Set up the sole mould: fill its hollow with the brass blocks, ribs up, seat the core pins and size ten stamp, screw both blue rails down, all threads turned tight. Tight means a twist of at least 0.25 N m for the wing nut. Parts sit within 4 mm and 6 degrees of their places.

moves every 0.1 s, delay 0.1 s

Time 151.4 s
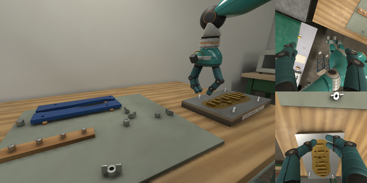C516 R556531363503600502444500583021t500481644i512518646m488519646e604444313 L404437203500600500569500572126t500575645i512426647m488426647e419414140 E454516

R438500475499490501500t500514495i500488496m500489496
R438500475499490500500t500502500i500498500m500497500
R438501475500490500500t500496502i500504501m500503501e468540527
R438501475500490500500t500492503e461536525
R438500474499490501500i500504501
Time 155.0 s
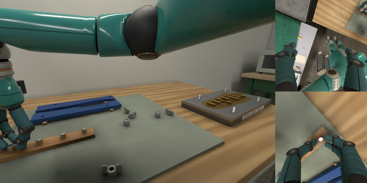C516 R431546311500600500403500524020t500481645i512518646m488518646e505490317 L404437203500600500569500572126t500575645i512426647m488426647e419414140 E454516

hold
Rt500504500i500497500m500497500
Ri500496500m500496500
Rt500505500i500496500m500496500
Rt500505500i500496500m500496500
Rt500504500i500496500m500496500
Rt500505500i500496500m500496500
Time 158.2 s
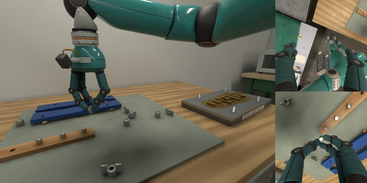C516 R472530332499600500403499524000t500490645i512513647m488502645e544483335 L404437203501600500569500572126t500575645i512426647m488426647e419414140 E454516

R559500530e558485499
R559500530e557481495
R559500530
R559501530
R559499530
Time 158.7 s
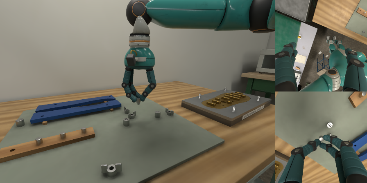C516 R507531350500600500403500524000t500490645i512513647m488502645e580472332 L404437203501600500569500572126t500575645i512426647m488426647e419414140 E454516

R559499530
R559499530
R560499530
R560500530500501499500
R559500530
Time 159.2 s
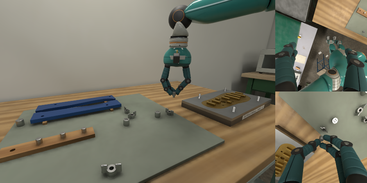C516 R536530365500600500403500524000t500490645i512513647m488502645e596461325 L404437203500600500569500572126t500575645i512426647m488426647e419414140 E454516

R559500530
R559499529
R555499527
R549501524
R539508519
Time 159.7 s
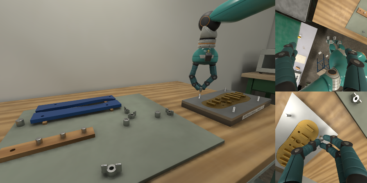C516 R566530380500600499403500525000t500490645i512513647m488502645e602452318 L404437203500600500569500572126t500575645i512426647m488426647e419414140 E454516

R528514514
R516517508
R507515503
R502509501
hold
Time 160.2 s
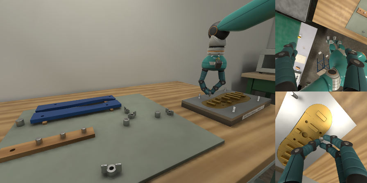C516 R577538386500600499403500525000t500490645i512513647m488502645e602456319 L404437203500600500569500572126t500575645i512426647m488426647e419414140 E454516

R499500500
hold
R500500500
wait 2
R500503498
R500505496
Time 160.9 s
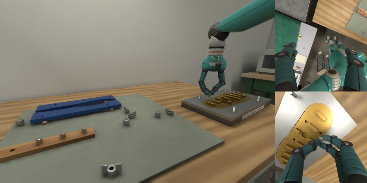C516 R577538386500600500403500525000t500490645i512513647m488502645e602456319 L404437203500600500569500572126t500575645i512426647m488426647e419414140 E454516

R500506495
R500506495
R501506498
R501505501
R500504502
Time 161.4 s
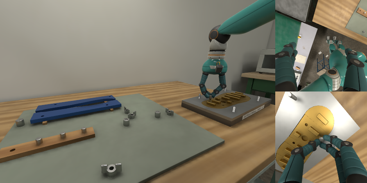C516 R577541384500600500403500525000t500490645i512513647m488502645e603456319 L404437203500600500569500572126t500575645i512426647m488426647e419414140 E454516

R500503502
R500503500
hold
R500501499
hold
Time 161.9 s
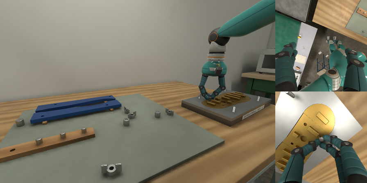C516 R577542384500600500403500525000t500490645i512513647m488502645e602457319 L404437203500600500569500572126t500575645i512426647m488426647e419414140 E454516

Rt500502499i500494498
hold
hold
R500502500
R500504500
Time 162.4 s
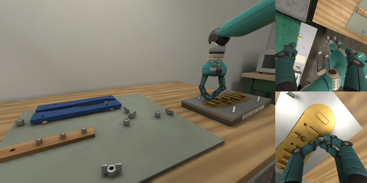C516 R577543384500600500403500525001t500490645i512513646m488502645e602457319 L404437203500600500569500572126t500575645i512426647m488426647e419414140 E454516

hold
hold
hold
Rt500502499i500497499
Rt500501500i500499500
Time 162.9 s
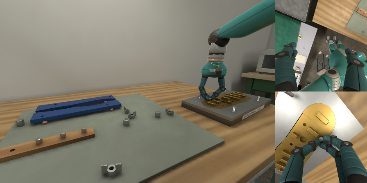C516 R577544384500600500403500525001t500490645i512513646m488502645e602458320 L404437203500600500569500572126t500575645i512426647m488426647e419414140 E454516

Rt500498500i500502500m500502500
Rt500497500i500503500m500503500
Rt500496500i500504500m500505500
Rt500493500i500507500m500512501
Ri500504500m500512501
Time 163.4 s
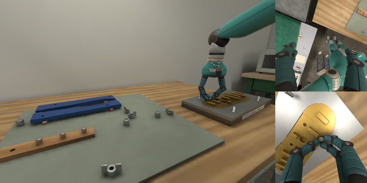C516 R577544384500600500403500525007t500487645i512516647m488505645e602458320 L404437203500600500569500572126t500575645i512426647m488426647e419414140 E454516

Ri500501500m500510501
hold
Ri500498500
R500496500i500499500
R500490500m500501500
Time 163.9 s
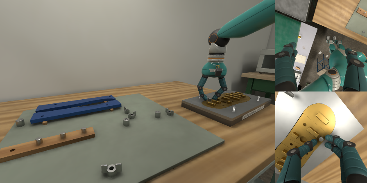C516 R577544384500600500403500525020t500481646i512519647m488517646e602458320 L404437203500600500569500572126t500575645i512426647m488426647e419414140 E454516

R498481500
R496472498
R489472494
R478481490
R467491484
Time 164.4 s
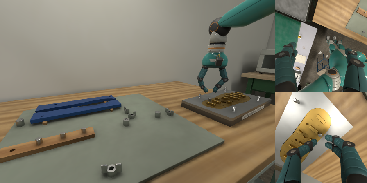C516 R574532383500600500403500525020t500481646i512518647m488518646e603451317 L404437203500600500569500572126t500575645i512426647m488426647e419414140 E454516

R456496480
R449499475
R443501473500499501500
R441501471e491518512
R440501471e485521516
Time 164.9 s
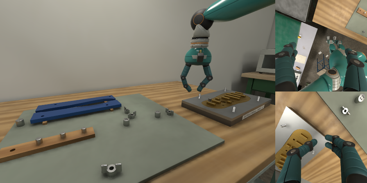C516 R551530371500600500403500524020t500481646i512518647m488518646e601453319 L404437203500600500569500572126t500575645i512426647m488426647e419414140 E454516

R440501471
R440501472
R440500472
R440500471
R441501471
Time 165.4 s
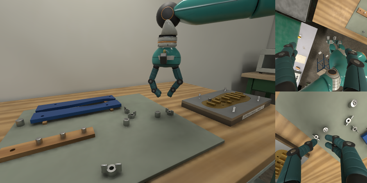C516 R516530354500600500403500524020t500481646i512518647m488518646e584471331 L404437203500600500569500572126t500575645i512426647m488426647e419414140 E454516

R441501471e451521515
R441500471e447517511
R441500471e444516507
R440500471e442514503
R441502471
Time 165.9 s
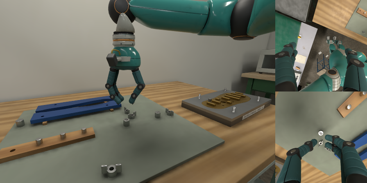C516 R488530340500600500403500524020t500481646i512518647m488518646e562479336 L404437203500600500569500572126t500575645i512426647m488426647e419414139 E454516

R443500472
R448499474
R456503478
R466509483
R478514490
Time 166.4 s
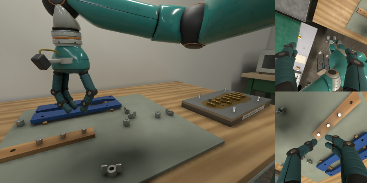C516 R457532325500600500403500524020t500481646i512518647m488518646e529485331 L404437203500600500569500572126t500575645i512426647m488426647e419414140 E454516

R489515495
R496512498
hold
R500502500
hold
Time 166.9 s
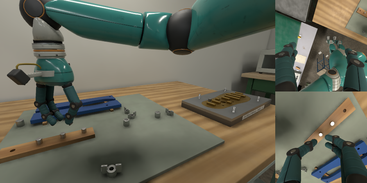C516 R452537322500600500403500524020t500481646i512518647m488518646e527487330 L404437203500600500569500572126t500575645i512426647m488426647e419414140 E454516

hold
hold
R501505500
R500510500
R500515500
R500516500
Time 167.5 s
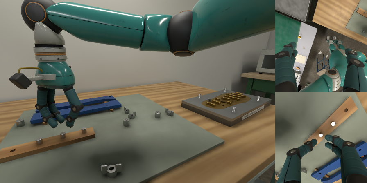C516 R453539322500600500403500524020t500481646i512518647m488518646e527488330 L404437203500600500569500572126t500575645i512426647m488426647e419414140 E454516

R500515500
R500511500
R500506500
hold
hold
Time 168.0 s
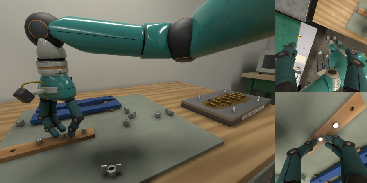C516 R453546322500600500403500524020t500481646i512518647m488518646e527492329 L404437203500600500569500572126t500575645i512426647m488426647e419414140 E454516

hold
Rt500505500i500495500m500495500
hold
Rt500505500i500495500
Rt500505500i500494500m500495500
Rt500505500i500495500m500495500
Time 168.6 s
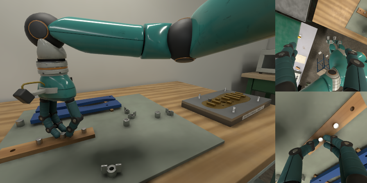C516 R453546322500600500403500524009t500487646i512513647m488513647e527492329 L404437203500600500569500572126t500575645i512426647m488426647e419414140 E454516

Rt500505500i500497500m500495500
Rt500500499i500499499m500495500
Rt500499499m500495500
Rt500504499i500496499m500499500
Rt500508498i500494498m500499498
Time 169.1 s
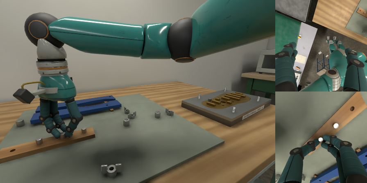C516 R453546322500600500403500524004t500488646i512512647m488506647e527492329 L404437203500600500569500572126t500575645i512426647m488426647e419414140 E454516

Rt500507498
hold
R500497500
R500491500
R500482500
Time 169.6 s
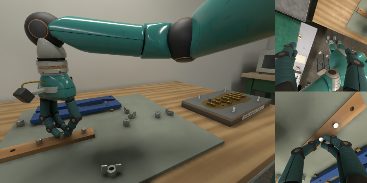C516 R453544322500600500403500524002t500490646i512512647m488506645e527491329 L404437203500600500569500572126t500575645i512426647m488426647e419414140 E454516

R500472500
R506469503
R515474508e513484508
R526483513
R534492518
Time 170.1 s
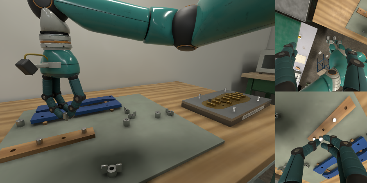C516 R459531326500600500403499524002t500490645i512512647m488506645e533484333 L404437203501600500569500572126t500575645i512426647m488426647e419414140 E454516

R543498523
R551500527
R557500529
R558500530
R558500530
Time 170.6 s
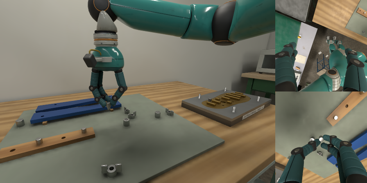C516 R486531340499600500403499524002t500490645i512512647m488506645e561480336 L404437203500600500569500572126t500575645i512426647m488426647e419414140 E454516

R558500530
R557500530
R557500530e545475487
R558500530
R558499530
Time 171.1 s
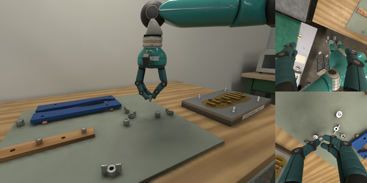C516 R514531355500600500403500524002t500490645i512512647m488506645e582472332 L404437203501600500569500572126t500575645i512426647m488426647e419414140 E454516

R558499529
R558500530
R558500530
R558499530
R558499530500500499500
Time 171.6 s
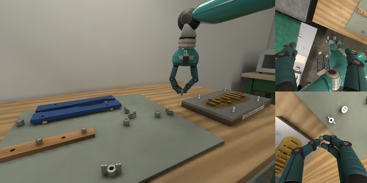C516 R545531371499600500403500524002t500490645i512512647m488506645e598458322 L404437203500600500569500572126t500575645i512426647m488426647e419414140 E454516

R558500529
R558500529
R558499530
R554500528
R550501525
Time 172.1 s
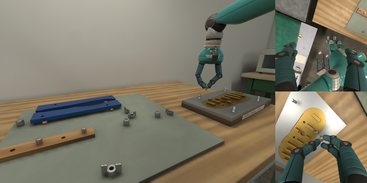C516 R578530389499600499403500524002t500490645i512512647m488506645e602456320 L404437203500600500569500572126t500575645i512426647m488426647e419414140 E454516

R542504521
R532511516
R521516511
R510517506
R503512502
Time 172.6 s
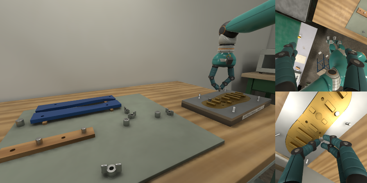C516 R593536397499600500403499524002t500490645i512512647m488506645e599466323 L404437203500600500569500572126t500575645i512426647m488426647e419414140 E454516

R500506500
hold
hold
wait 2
R500503498
R500506496
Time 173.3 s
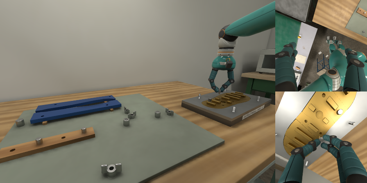C516 R593538397500600500403500524002t500490645i512512647m488506645e599466323 L404437203500600500569500572126t500575645i512426647m488426647e419414140 E454516

R500507496
R500506496
R500505498t500504499i500493498m500500501
R500504501
R500504502
